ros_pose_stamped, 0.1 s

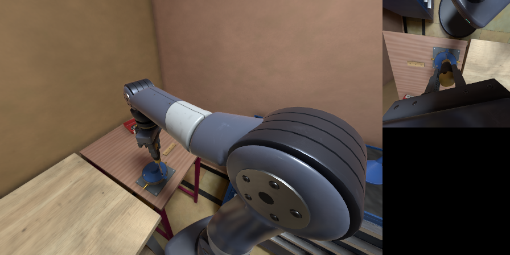R 373 113 231, 2 -1 -100, -87 49 -2, 31. Base. Camera 18 120 612, 71 -30 -64, -39 -92 0
pose: {position: {x: 0.3728, y: 0.1132, z: 0.2312}, orientation: {x: -0.506, y: 0.863, z: -0.007, w: 0.005}}
gripper: {position: 0.0306}
base: {forward: 0.0000, left: 0.0000, turn_left: 0.000}

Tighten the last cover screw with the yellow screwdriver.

pose: {position: {x: 0.3726, y: 0.1133, z: 0.2300}, orientation: {x: -0.505, y: 0.863, z: -0.007, w: 0.004}}
gripper: {position: 0.0211}
